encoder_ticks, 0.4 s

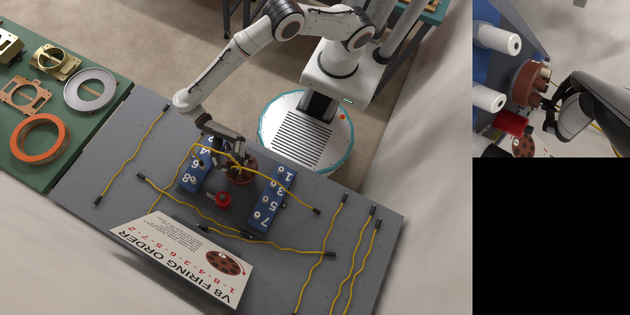R joints 37 56 74 -77 -116 8, 697 -152 151, 76 53 -36, -57 82 1, 1, tips 25 50 154, 26 81 156, 9 64 89, -14 61 80, -31 59 72. Torso joints 564. Base. Camera 977 26 1129, -32 -18 -93, -48 88 -1
2469,2681,2895,1168,730,2140,1,25,50,154,26,81,156,9,64,89,-14,61,80,-31,59,72,564,0,0,2048

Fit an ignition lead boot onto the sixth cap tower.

2473,2691,2890,1182,718,2138,0,28,65,148,29,65,147,9,63,89,-14,61,79,-31,59,72,564,0,0,2048
